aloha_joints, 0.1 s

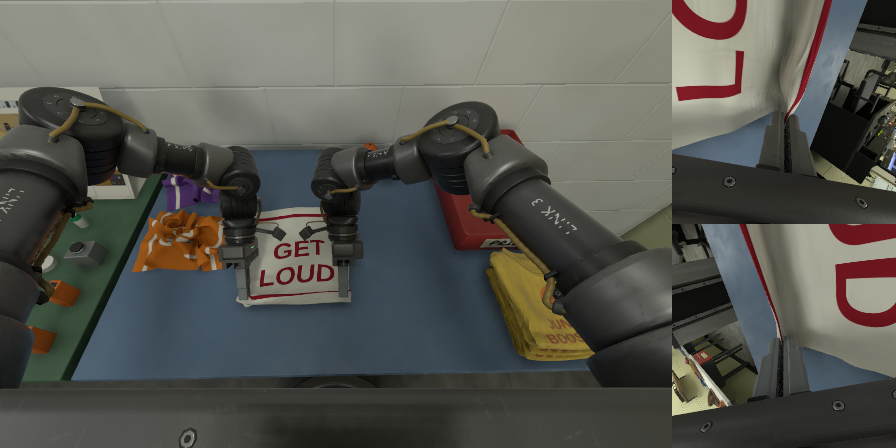R joints 84 -8 -123 69 -71 51 72, 363 -17 834, -73 -2 -68, 68 1 -73, 3. L joints 87 18 -127 90 -69 42 -113, 357 207 834, -73 -2 -68, -68 -2 73, 3. Torso joints 744. Base. Head 0 54. Camera 123 0 1430, 58 0 -81, 0 -100 0
[1.525, 0.322, -2.217, 1.563, -1.204, 0.737, -1.974, 0.03, 1.463, -0.142, -2.150, 1.202, -1.231, 0.894, 1.264, 0.02, 0.744, 0.000, 0.000, 0.000, -0.001, 0.949]

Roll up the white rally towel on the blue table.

[1.509, 0.272, -2.263, 1.462, -1.223, 0.811, -2.054, 0.04, 1.452, -0.205, -2.250, 1.083, -1.235, 1.013, 1.172, 0.01, 0.744, 0.000, 0.000, 0.000, -0.002, 0.949]
